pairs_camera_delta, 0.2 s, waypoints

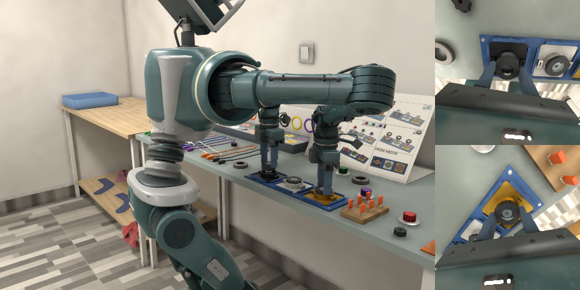R 309 122 1100, 3 96 26, 2 26 -96, 48. L 173 56 1277, 2 96 27, 44 23 -87, 48. Base. Camera 456, -3 -96 -26

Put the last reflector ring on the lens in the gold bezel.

R: position x=+0 y=+3 z=+1 grip=+10 | L: position x=+0 y=-1 z=+0 grip=-6 | base forward=+0 left=+0 turn_left=+0.0
